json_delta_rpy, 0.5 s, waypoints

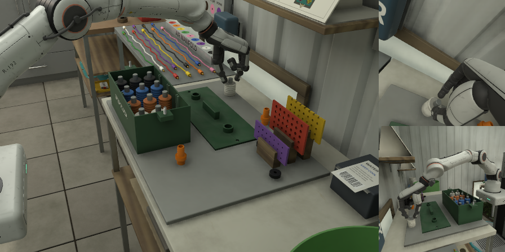R 874 306 82, 8 -2 -100, 99 -13 8, 11, tips 21 42 177, 22 88 179, 9 61 105, -14 57 94, -30 55 85. Base. Camera 321 -763 612, 30 80 -52, 94 -35 0

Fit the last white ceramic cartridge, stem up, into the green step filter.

{"arm": {"position": {"x": -0.3, "y": -0.2, "z": -0.7}, "grip": 0.00, "thumb": {"thumb_x": 0.2, "thumb_y": 8.7, "thumb_z": 0.0}, "index": {"index_x": 2.0, "index_y": -13.4, "index_z": 0.2}, "middle": {"middle_x": -0.1, "middle_y": 0.1, "middle_z": 0.2}, "ring": {"ring_x": 0.0, "ring_y": 0.1, "ring_z": 0.2}, "little": {"little_x": -0.3, "little_y": -0.1, "little_z": 0.1}}, "base": {"forward": -0.1, "left": 0.0, "turn_left": 0.0}}
